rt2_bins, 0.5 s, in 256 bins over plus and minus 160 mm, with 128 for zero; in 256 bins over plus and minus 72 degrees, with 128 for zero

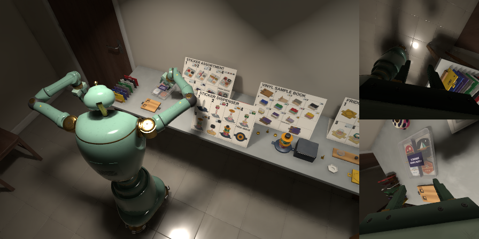R 612 -241 148, 28 46 -84, -42 -73 -54, 70. L 406 329 192, 1 1 -100, 97 -25 1, 44. Base. Camera -745 -605 1455, 61 13 -78, 11 -99 -7

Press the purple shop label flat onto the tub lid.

0 127 128 129 128 128 128 94 128 128 128 128 128 128 153 128 128 128
